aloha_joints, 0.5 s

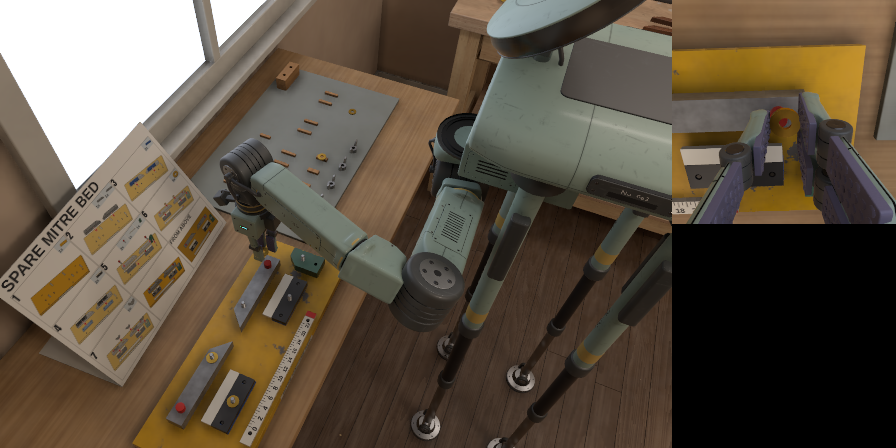R joints -99 103 76 115 71 97 -17, 551 267 95, 0 -1 -100, -2 -100 1, 19. Torso joints 596. Base. Camera 160 802 1007, 24 -57 -79, -92 -40 1
[-1.733, 1.798, 1.319, 2.003, 1.246, 1.698, -0.297, 0.16, 0.596, 0.000, 0.000, 0.000]

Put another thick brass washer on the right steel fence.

[-1.788, 1.759, 1.367, 1.789, 1.335, 1.721, -0.015, 0.00, 0.596, 0.000, 0.000, 0.000]
